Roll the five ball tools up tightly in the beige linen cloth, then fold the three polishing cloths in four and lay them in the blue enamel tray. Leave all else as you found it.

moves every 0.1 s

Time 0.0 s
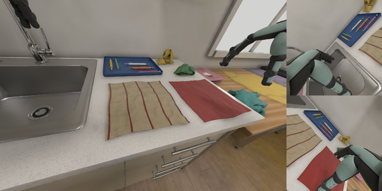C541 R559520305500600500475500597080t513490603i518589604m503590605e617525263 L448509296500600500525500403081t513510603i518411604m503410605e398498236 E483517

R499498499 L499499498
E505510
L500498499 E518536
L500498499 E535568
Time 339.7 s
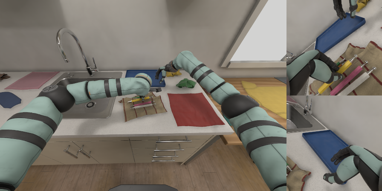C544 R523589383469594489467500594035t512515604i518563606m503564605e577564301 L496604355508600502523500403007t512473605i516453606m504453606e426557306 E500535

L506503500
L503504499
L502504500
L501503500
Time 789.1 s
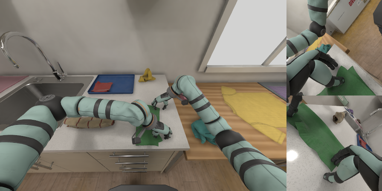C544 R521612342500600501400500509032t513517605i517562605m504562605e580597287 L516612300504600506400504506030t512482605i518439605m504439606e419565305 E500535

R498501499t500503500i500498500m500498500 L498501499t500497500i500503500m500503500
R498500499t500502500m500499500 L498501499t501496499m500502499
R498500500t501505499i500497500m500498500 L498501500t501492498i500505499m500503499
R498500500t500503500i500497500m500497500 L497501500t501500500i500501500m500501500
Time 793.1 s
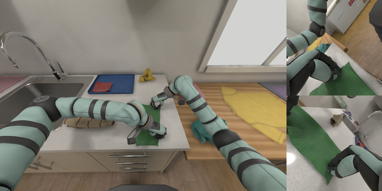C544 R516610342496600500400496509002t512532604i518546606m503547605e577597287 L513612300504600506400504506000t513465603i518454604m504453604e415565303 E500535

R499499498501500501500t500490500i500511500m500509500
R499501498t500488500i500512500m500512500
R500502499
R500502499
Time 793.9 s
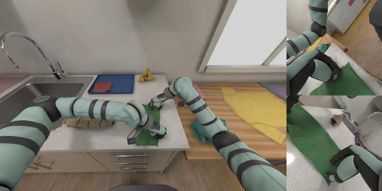C544 R515612342495600501401495509026t512520604i518558606m503559605e577599286 L513612300504600506400504506000t513465603i518454604m504453604e415565304 E500535

R497503500t502511498i500493498m501497499
R497503500t503520494i500488496m501495498
R497502499t503526490i499484494m500492497
R497501499t503522490i499486495m500493498
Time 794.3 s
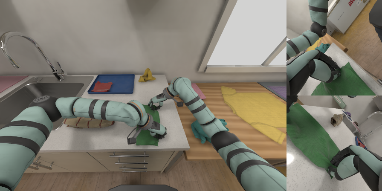C544 R514612342495600501401495509002t514536600i517548602m504553603e576599286 L513612300504600506400504506000t513465603i518454604m504453604e415565303 E500535

R498500499t502517492i500488496m500494499
R498500499t502517491i500487495m500495499
R498500499t502518491i500486495m500494499
R497500499t502519490i499485494m500494498
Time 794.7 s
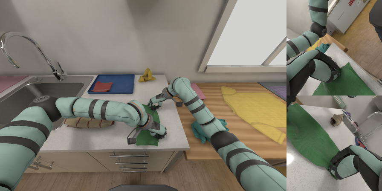C544 R514612342495600501401495509000t514537601i518548603m503550603e576599287 L513612300504600506400504506000t513465603i518454604m504453604e415565304 E500535

R497500499t502520490i498484494m500494498e494502501
R497500500m501493498
Rt503521489i499483493
R499501499
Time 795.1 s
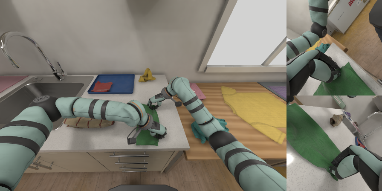C544 R512612342495600501401495509000t512537601i514548604m504548603e574599287 L513612300504600506400504506000t513465603i518454604m504453604e415565304 E500535

Rt504522488m500493497
R500501499
Rm500492497
Rt504521489m500492497
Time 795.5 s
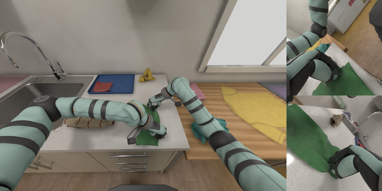C544 R512612342495600501401494509000t513539601i522544604m504548604e574599287 L513612300504600506400504506000t513465603i518454604m504453604e415565304 E500535

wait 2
R500499499t503516492i495489495m500493497 L499498499
R499496499t502513494i495491496m500494498 L498495499
R498494499t502510496i495493497m500495498 L498493499m500501500
R497492499t503508497i497493497m500496498 L498492499
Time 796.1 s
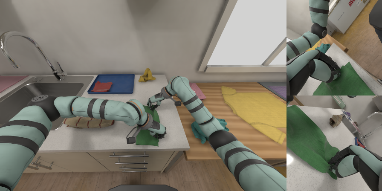C544 R512611342495600501401495509000t511539601i520546604m503549604e574598287 L512611300504600506400504506000t513465603i518454604m504453604e414564303 E500535

R494491500t503507498m500496499 L494492498
R489491500500500499500t504505499i499493498 L488491497500499499500
R485492500i499494498 L485490496500500498500
R484492501500500498500 L484489497500500498500
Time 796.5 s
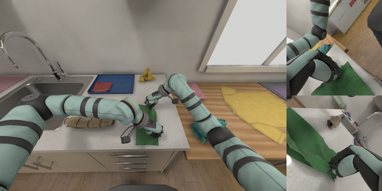C544 R508608342496600501400496509000t510539602i519546605m503549605e571596290 L508608299505600506400505505000t513465603i518454604m504453604e409562302 E500535

R485491501500500498500 L484489497500500498500
R486491501 L485490496500500498500
R486492501500500499500t503505498 L485490497500500498500
R485491501500500498500 L485490497500500498500
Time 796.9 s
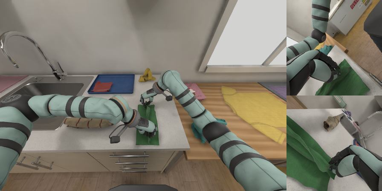C544 R501605343498600500400498509000t510539602i519546605m503549605e567592293 L501603298509599506401509505000t513465603i518454604m504453604e401559298 E500535

R485492501 L484491496500500498500
R485493500501500499500t503504499e484495505 L483491497500500497500
R484493500501500499500 L483492497
R484493501500500499500 L483492497500500498500
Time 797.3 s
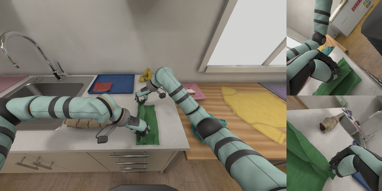C544 R494602344501600501400501509000t510538602i519546605m503549605e561589296 L494599297513599506401512505000t513465603i518454604m504453604e393557293 E500535

R484493501500500499500 L483492498499500498500
R484493501 L483492497499500498500
R484493501501500499500 L483491497500500498500
R485493501 L483492497500500498500
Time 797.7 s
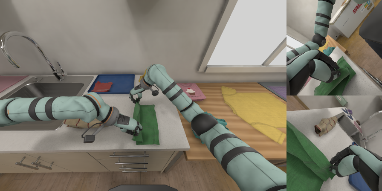C544 R487600345503600501400503509000t510538602i519546605m503549605e555585298 L486596297516598506401516505000t513465603i518454604m503453604e384555286 E500535

R489495500500500499500 L488494497
Rt503505498
R501498499 L501498499
L502498499
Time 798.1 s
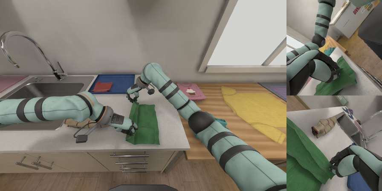C544 R484599346504600501400504509000t511538602i519546605m503549605e553583299 L482595297518598506402517505000t512465603i518454604m503453604e381554283 E500535

hold
hold
R504499499 L506500498
R509499499 L512502498
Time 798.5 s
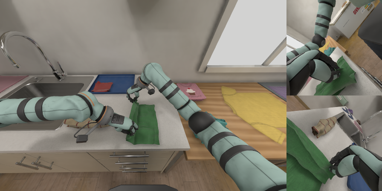C544 R484599346504600501400504509000t511538602i519546605m503549605e553584299 L483595297517598506402517505000t512465603i518454604m503453604e382554284 E500535

R511499500 L515502498
R511499500 L515502498
R511502499 L514505498
R511505499 L514508498
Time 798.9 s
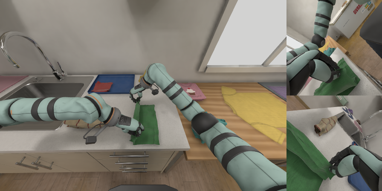C544 R488600346503600501400503509000t511538602i519546605m503549605e556585298 L489597296517598506402517505000t512465603i518454604m503453604e387556288 E500535

R512506499 L515509497
R512505499 L515508498500500501500
R512506499 L515508498
R512506500 L515509498
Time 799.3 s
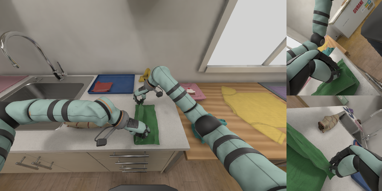C544 R493603346503600501400503509000t511537602i519546605m503548605e560588297 L495601296516599505401516505000t512465603i518455604m503453604e393560293 E500535

R511505500 L514508498501500501500
R510505499 L513507498501500502500
R509505499 L512507497
R509505500e501506497 L512507497500500501500
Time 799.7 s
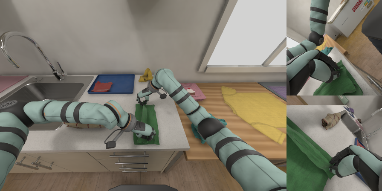C544 R497606346503600501400503509000t511537602i519546605m503548605e563590295 L500605296515599506401514505000t512465603i518455604m503453604e399564296 E500535

R509505500 L512507498500500502500
R509504500 L512507498
R508503499 L510505498500500501500
R506502499 L508503498500500501500
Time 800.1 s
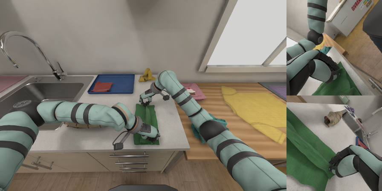C544 R501608346503600501400503509000t511537603i519547605m503548605e565592294 L505608295512599506401512505000t511465603i517456604m503453604e404566299 E500535

R504501499 L507502498500500502500
R504501499 L507502498
R505502500 L507502498500500501500
R505501500 L506502498500500501500
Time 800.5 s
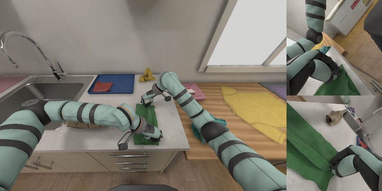C544 R503610346504600501400503509000t511537603i519547605m503548605e566593293 L508610295510599506401510505000t511465603i517456604m503453604e408567301 E500535

R503500499 L504501498
R501499499
hold
hold
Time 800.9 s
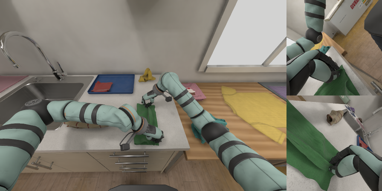C544 R504610346504600501400504509000t511537603i519547605m503548605e567593293 L509611295509599506401509505000t511465603i517456604m503453604e409567301 E500535

hold
R500499500500500501500t503513494i498489495m501495497 L500500498t503487495i499509497m500504498
R500501499t505523488i498482492m501491496 L500501498t504478489i499515493m500508497
R500502499500500501500t505525486i498481490m501490495 L500502498t505476487i499516492m501509496
R500501500500500501500t505524487 L501501498i499516492m501508496
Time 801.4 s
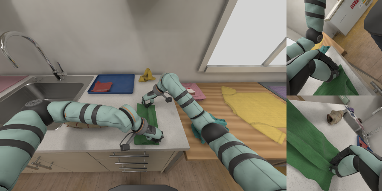C544 R504611346502600500400502509000t511538602i517546605m504547605e567594292 L509611295509599506401509505000t511461601i517456604m503454605e409567301 E500535

R502500500t504517491i499486493m500493497 L502500498t504485493i500512494m501506497
R503499499t502503498i499496498m500499499 L502500498t502499500i500501499m500500499
R503498499t502490501i500505500m500504500 L503500498t500510502i499494500m499496500
R503498500t502491502i502503500m500503500 L503499498t499510502i497493501m499497500
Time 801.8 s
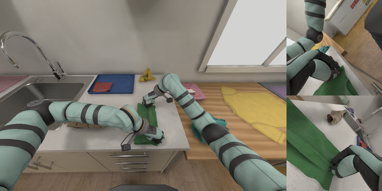C544 R505611346502600501400502509000t512535603i517548605m503548604e568594292 L510612295509599505401509505000t513463602i519454604m504451605e410568301 E500535

R504499500t501486502i501508500m500508501 L503499498t500515502i498490501m499494500
R504499499t500493502i500504501m500504501 L503499499501500499500t500509502i499495501m500497501
R503498499t500492500i500507500m500507500 L502499499t500511501i499494500m500495500
R503499499t500497500i500503500m500504500 L502499499i500498500
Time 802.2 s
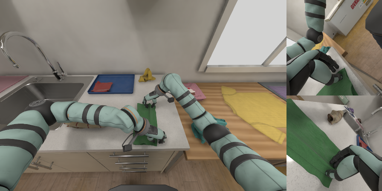C544 R507611346502600501400502509018t513524605i518554605m503554605e568594292 L511611295510599506401510505016t513475604i518446605m503446605e411568301 E500535

R503499499t500493500i500507500m500509500 L502500499t500511500i500495500m500495500
R503498499t500498500i500502500m500503500 L502499499i500498500m500497500
R503496499t500495500i500504500m500505500 L503497499t500509500i500497500m500497500
R502493499t500497500 L503494500i500498500m500498500
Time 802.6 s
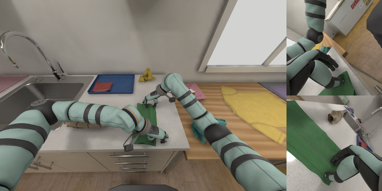C544 R508611346502600500400502509028t513519604i518559605m503561605e570594292 L512611295510599506401510505029t512484604i518442605m503442605e412568302 E500535

R502490499i500503500 L503491500500500499500t501503501
R502491498 L502491500t500496500
R501494498m500499500 Lt500494500
L501498499
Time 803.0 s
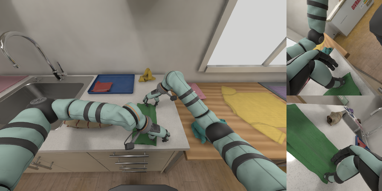C544 R509608346502600500400502509033t513517605i518562605m503563605e571593292 L513608295511599506401511505030t513484604i518441605m503441605e413566302 E500535

hold
hold
R502495498 L497495501i500499500m500499500
R503492498 L494492503t500501500
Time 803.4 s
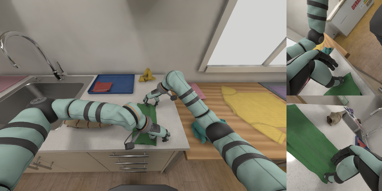C544 R509608345502600500400502509032t513517605i518562605m503562605e571592292 L513608296511599506401511505028t513481604i518440605m503440605e413566302 E500535

R504490497 L494491503
R504491496500501500500 L493491503500499500500
R505493494499507501500 L488492506498495501500
R507494491499512502500e509508492 L482494509497490502500
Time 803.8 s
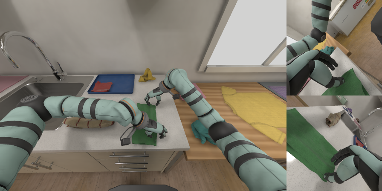C544 R511604344501600500401501513032t513517605i518562605m503562605e574592292 L509605298510599505401510502030t513482604i518440605m503440605e409562301 E500535

R508495490499515501500 L480495509496487502500
R507495489498515501500t500501500m500501500 L480495509496487502500i500499500m500499500
R507496489498515502500i500499500m500500501 L481494510497487502500
R508496490499515502500 L481494510497487502500
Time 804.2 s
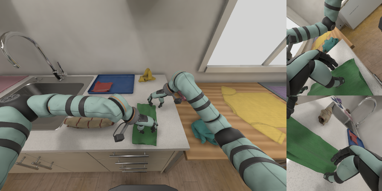C544 R514603340499600498407499536032t513517605i518562605m503562605e580595288 L500603303507600501402507481031t513482604i518439605m503439605e401559299 E500535

R508495490499515501500m500499500 L480495510496487502500
R507495489498515501500 L480495510496487501500
R507496489498515502500 L480495510497488501500
R507495490499515502500e508504493 L482495509497488502500
